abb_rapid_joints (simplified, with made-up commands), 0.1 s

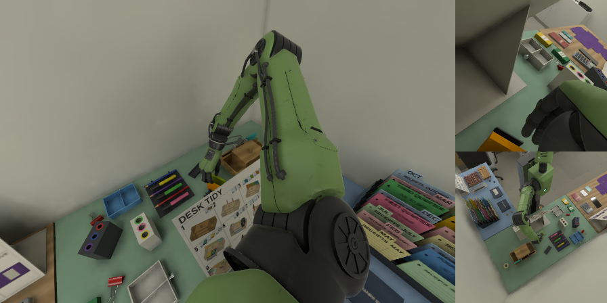R joints -55 133 101 41 47, 396 -302 119, -1 -2 -100, -14 99 -2, 24, tips 15 27 125, 24 66 125, 6 66 125, -10 40 66. Torso joints 685. Base. Head -49 46. Camera 103 -60 662, 46 -52 -72, -75 -66 0
MoveAbsJ [-54.8,133.2,100.9,41.4,47.0], v10, fine, tool0;
g_MoveTo 24.0;
Set_thumb [15.2,27.3,124.7];
Set_index [23.6,66.3,125.3];
Set_middle [6.4,66.2,125.1];
Set_ring [-9.8,39.9,66.0];
Set_torso [684.9];
Set_base [0.0,0.0,0.0];
Set_head [-48.8,45.9];

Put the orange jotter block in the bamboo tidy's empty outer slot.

MoveAbsJ [-54.7,133.3,101.9,42.0,44.5], v100, fine, tool0;
g_MoveTo 23.8;
Set_thumb [15.4,27.2,124.7];
Set_index [23.6,65.9,125.3];
Set_ring [-9.9,39.9,66.1];
